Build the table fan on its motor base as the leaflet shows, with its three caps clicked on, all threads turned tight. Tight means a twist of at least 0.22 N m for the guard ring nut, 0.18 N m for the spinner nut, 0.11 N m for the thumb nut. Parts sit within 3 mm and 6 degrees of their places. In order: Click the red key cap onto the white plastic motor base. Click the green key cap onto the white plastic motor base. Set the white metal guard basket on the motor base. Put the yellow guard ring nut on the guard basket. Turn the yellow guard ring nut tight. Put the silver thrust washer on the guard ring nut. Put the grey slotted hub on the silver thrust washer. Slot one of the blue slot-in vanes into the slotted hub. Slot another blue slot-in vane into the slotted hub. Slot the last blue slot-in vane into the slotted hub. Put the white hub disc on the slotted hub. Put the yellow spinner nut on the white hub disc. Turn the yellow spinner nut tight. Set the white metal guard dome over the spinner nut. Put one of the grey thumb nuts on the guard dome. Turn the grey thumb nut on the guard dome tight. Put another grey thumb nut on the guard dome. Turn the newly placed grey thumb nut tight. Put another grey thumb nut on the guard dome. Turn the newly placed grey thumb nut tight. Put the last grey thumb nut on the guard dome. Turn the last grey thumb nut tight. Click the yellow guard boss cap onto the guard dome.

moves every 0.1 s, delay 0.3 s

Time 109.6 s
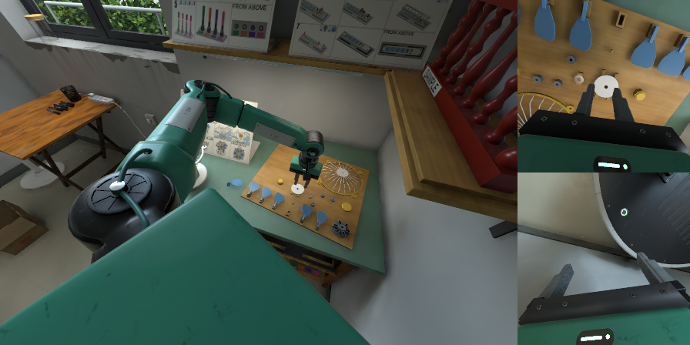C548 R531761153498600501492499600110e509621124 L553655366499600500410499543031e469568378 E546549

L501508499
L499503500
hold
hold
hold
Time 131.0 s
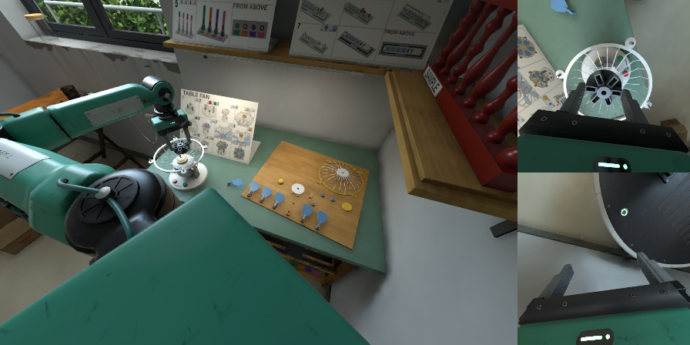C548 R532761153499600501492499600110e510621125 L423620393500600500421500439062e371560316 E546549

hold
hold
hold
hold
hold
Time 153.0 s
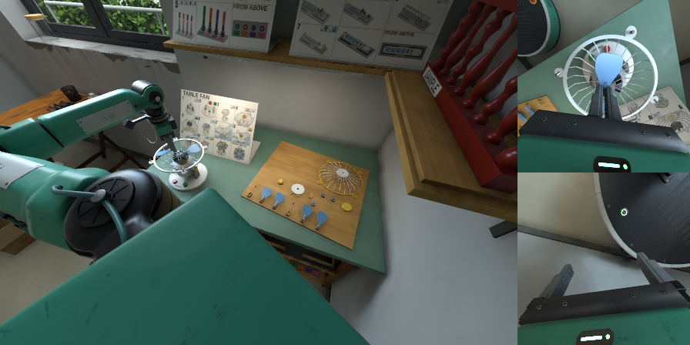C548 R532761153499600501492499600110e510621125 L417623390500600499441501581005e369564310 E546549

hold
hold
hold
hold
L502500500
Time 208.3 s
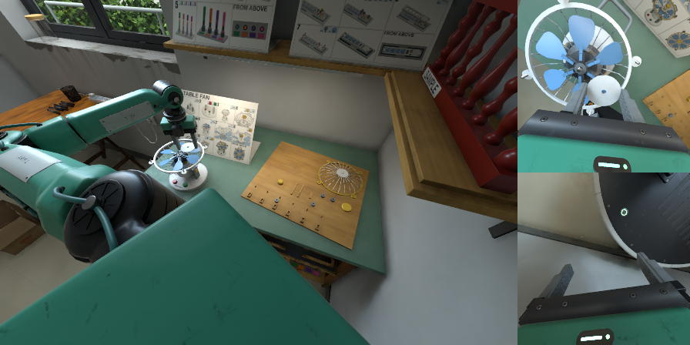C548 R532761153499600501492499600110e510621125 L427622393500600500599500514055e372569317 E546549

L499509501
hold
hold
hold
hold
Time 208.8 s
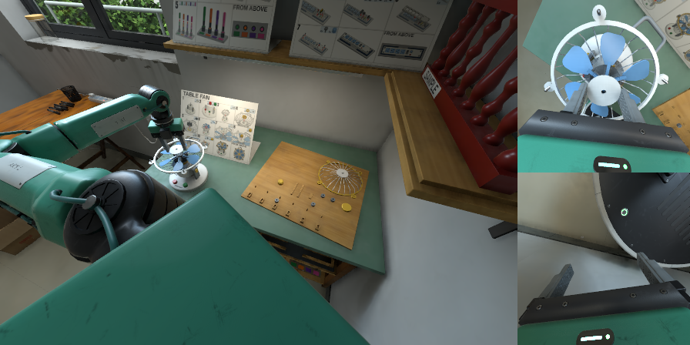C548 R531761153499600501492499600110e510621125 L419627394499600500599501517055e371569315 E546549

hold
L503499500
hold
L502499500
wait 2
L501500500
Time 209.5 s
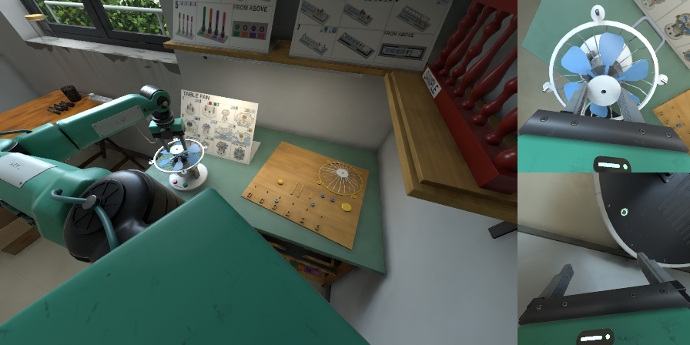C548 R532761153499600501492499600110e510621125 L420627394499600500599501517055e371569315 E546549

L501502500
L501504500
L501504500
L501504499
L501504499
L501503499
L501501500
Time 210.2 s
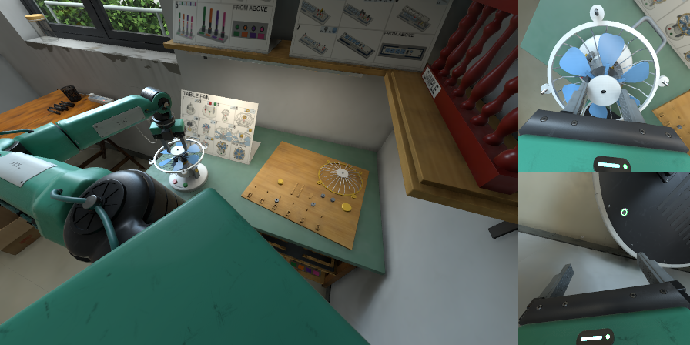C548 R532761153499600501492499600110e510621125 L420629394499600500599501517055e371569315 E546549

hold
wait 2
L501500499
L501502499
L500504500
L500504500
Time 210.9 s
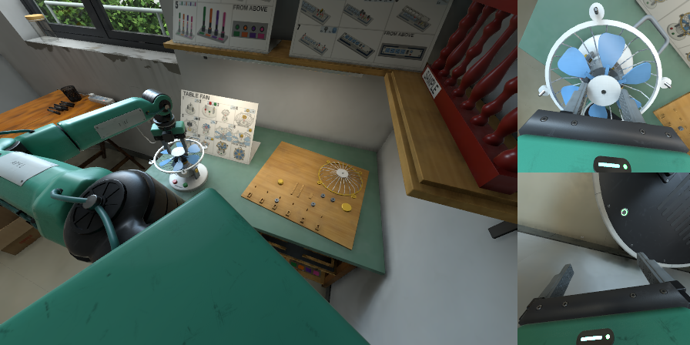C548 R531761153499600501492499600110e510621125 L420630394499600500599501517055e371569315 E546549

L501504499
L501504499
L501503500
L501499500
hold
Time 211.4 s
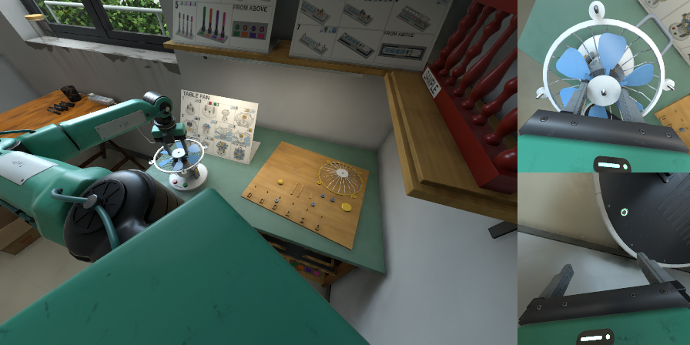C548 R532761153499600501492499600110e510621125 L420633394499600500599501517055e371569316 E546549

hold
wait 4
L501500500
L501500499
hold
L502499499
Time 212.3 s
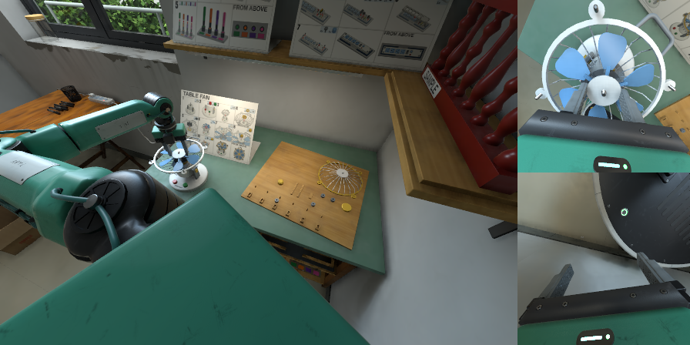C548 R531761153499600501492499600110e510621125 L420633394499600500599501517055e371568316 E546549

hold
hold
hold
L501500499
hold
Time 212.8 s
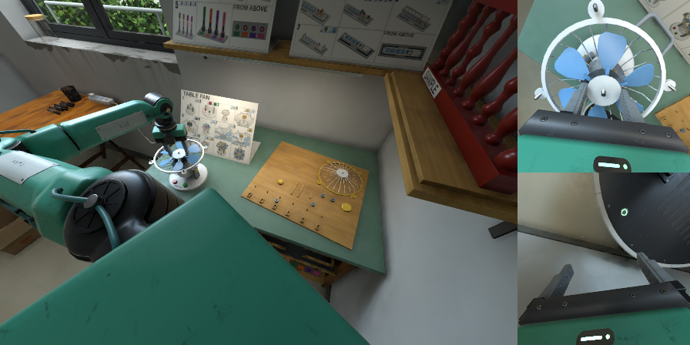C548 R532761153499600501492499600110e510621125 L420633394499600500599501517055e372568316 E546549

hold
hold
hold
L500500500
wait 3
L501499499500500500510
L501499499500500500508
hold
L501499500
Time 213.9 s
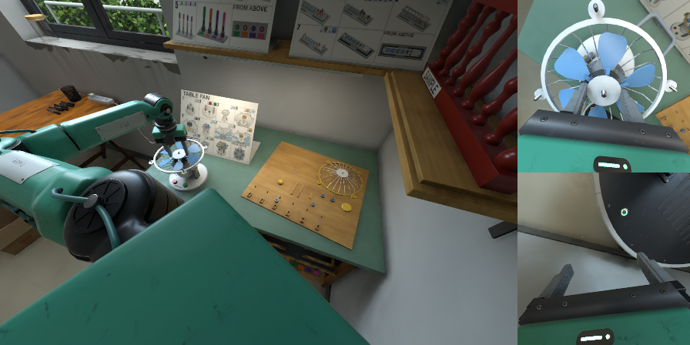C548 R532761153499600501492499600110e510621125 L420634394499600500599501517061e371568316 E546549

L501495500
L501488500
L505479499
L512470498500499500500e501499503
L527474497500497500495e504501510
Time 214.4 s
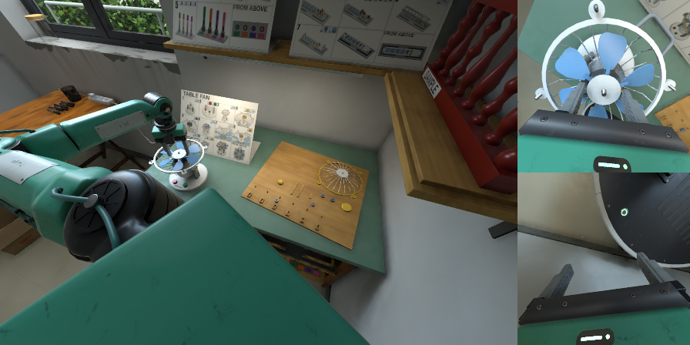C548 R532761153499600501492499600110e510621125 L420632394500600500599500517063e371568315 E546549

L545488496500494500500e508498520
L557500496500493500495e514494531
L561504495500493500500e517491535
L562506494500492500496e521490538
L561509494500492500500e524490539
